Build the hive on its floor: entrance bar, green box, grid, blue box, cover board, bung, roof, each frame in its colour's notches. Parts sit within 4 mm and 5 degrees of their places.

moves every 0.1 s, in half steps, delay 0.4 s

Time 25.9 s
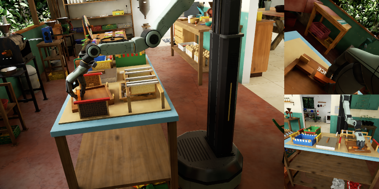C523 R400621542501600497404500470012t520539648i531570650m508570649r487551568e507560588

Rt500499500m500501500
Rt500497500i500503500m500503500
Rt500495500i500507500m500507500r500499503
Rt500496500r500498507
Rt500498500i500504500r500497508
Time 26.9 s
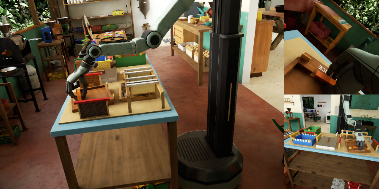C523 R401621542501600497404500470026t519534648i531579650m509579650r487549574e508561589

R501496502t500498500i500502500m500502500
R502478510500502500500t500494500i500505500m500506500
R505458526499508503500t500493500i500506500m500506500
R510454556500516504500
R518462583500524504500
R522464599500528504500
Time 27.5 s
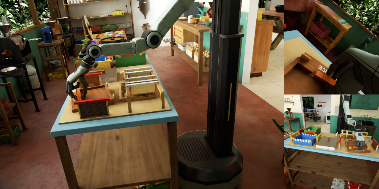C523 R401621542501600497404500470027t519533648i531580650m509579650r487548579e508561589

R523464602500530504500
R523464602501530504500
R525466602501530504500
R529466600501530504500
R530468602503530503500
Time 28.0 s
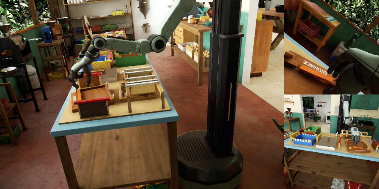C523 R404610559496600496401496487040t519527648i531585650m509585650r487548580e516570596

R532476601504530505500
R534484603504532505500
R537490604504532505500
R537492604504532505500
R539496603505532502500
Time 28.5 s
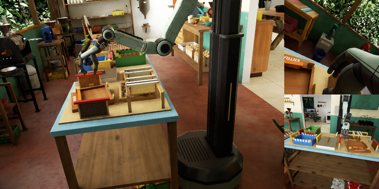C523 R411600587491600498402491515040t519526648i531585650m509585650r487548580e525578605

R540498602505534502500
R542500602506534504500
R544500601506534504500
R546498600506532504500
R548500600506532504500
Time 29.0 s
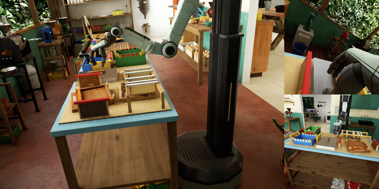C523 R421597615485599504411485543040t519526648i531585650m509585650r487548580e535583611

R548500600506534504500
R549500597507534502500
R551500596507534502500
R553500596508534504500
R552498594507536502500
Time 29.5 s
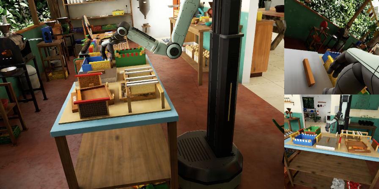C523 R433596642483598512429479567040t519526648i531585650m509585650r487548580e544586616

R554498593509536501500
R556500592509534501500
R558500592509534501500
R556498588508534499500
R554500582506534500500
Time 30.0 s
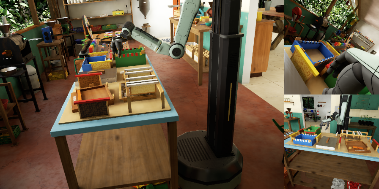C523 R447596669486596522454474585040t519526648i531585650m509585650r487548580e549588620

R542500566506528500500
R529500545506518498500
R515500524504510499500
hold
hold
